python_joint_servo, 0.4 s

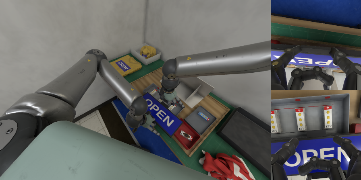R joints 111 10 -119 110 -71 0 -54, 505 -70 140, 21 -17 -96, -51 -86 4, 71, tips 0 -45 145, 23 104 128, 0 43 147, -23 -22 97. L joints 85 17 -113 137 -71 -52 84, 366 9 72, 43 -30 -85, 53 85 -3, 56, tips 0 37 145, 23 -104 128, 0 -36 148, -23 22 97. Torso joints 796. Base. Camera 134 31 665, 58 19 -80, 31 -95 0
right.servo_j([1.942, 0.181, -2.073, 1.914, -1.244, 0.003, -0.938])
right.gripper.move(0.071)
right.move_thumb(0.000, -0.045, 0.145)
right.move_index(0.023, 0.104, 0.128)
right.move_middle(0.000, 0.043, 0.147)
right.move_ring(-0.023, -0.022, 0.097)
left.servo_j([1.483, 0.292, -1.971, 2.385, -1.243, -0.915, 1.460])
left.gripper.move(0.056)
left.move_thumb(0.000, 0.037, 0.145)
left.move_index(0.023, -0.104, 0.128)
left.move_middle(0.000, -0.036, 0.148)
left.move_ring(-0.023, 0.022, 0.097)
torso.move(0.796)
base.move(0.000, 0.000, 0.000)

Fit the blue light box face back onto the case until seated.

right.servo_j([1.919, 0.177, -2.088, 1.901, -1.232, -0.020, -0.944])
right.gripper.move(0.073)
right.move_thumb(0.000, -0.046, 0.145)
right.move_index(0.023, 0.105, 0.127)
right.move_middle(0.000, 0.045, 0.147)
left.servo_j([1.483, 0.293, -1.971, 2.385, -1.242, -0.915, 1.459])
left.gripper.move(0.041)
left.move_thumb(0.000, 0.032, 0.145)
left.move_index(0.023, -0.103, 0.128)
left.move_middle(0.001, -0.027, 0.147)
left.move_ring(-0.023, 0.021, 0.098)
